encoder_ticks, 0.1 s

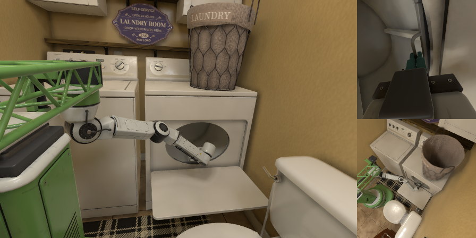R joints 57 78 129 44 115 76 150, 701 -607 422, 72 9 -68, -69 1 -73, 7. Torso joints 19. Camera -379 -248 1089, 93 -18 -31, -18 -98 5
2693,2930,3516,2543,3361,2909,3750,7,19

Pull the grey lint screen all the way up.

2654,2990,3502,2643,3361,2951,3730,0,19
